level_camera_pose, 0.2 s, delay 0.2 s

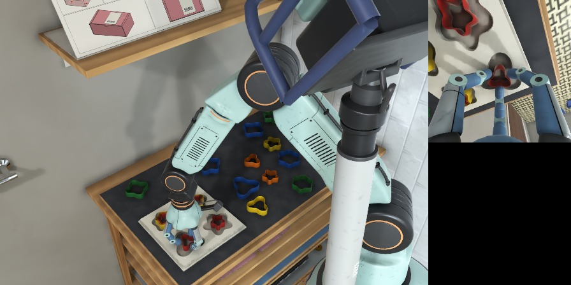R -99 921 742, 0 100 2, -34 2 -94, 33, tips 0 -25 147, 21 12 147, -21 12 147. Base. Camera 1823, -2 62 79, 100 3 0
R475730435500600502466502406033t500500500i500500500m500500500 B500500500

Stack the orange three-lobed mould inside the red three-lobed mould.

R475727435500600502466502406034i501500500m499500500
